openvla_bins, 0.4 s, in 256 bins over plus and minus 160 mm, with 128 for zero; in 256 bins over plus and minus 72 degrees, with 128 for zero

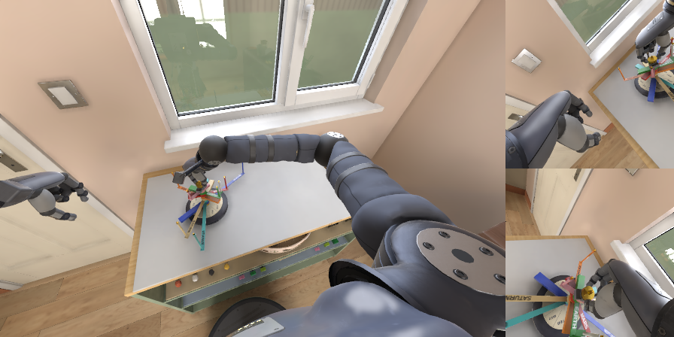R -190 54 595, 0 69 72, -81 -42 41, 9, tips 6 30 124, 15 65 125, 6 44 67, -9 40 59, -21 40 54. L -423 91 404, 0 68 73, 11 73 -68, 20, tips 15 -22 125, 15 -72 126, 6 -43 74, -10 -40 66, -21 -39 60. Base. Head -26 46. Camera 624, 0 -70 -72

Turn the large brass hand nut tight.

128 128 128 128 170 172 0 126 121 131 127 135 131 128 128 126 127 129 127 128 129 126 128 128 128 128 128 128 54 128 128 128 128 128 128 128 128 128 128 128 128 128 128 128 128 128 128 128 128
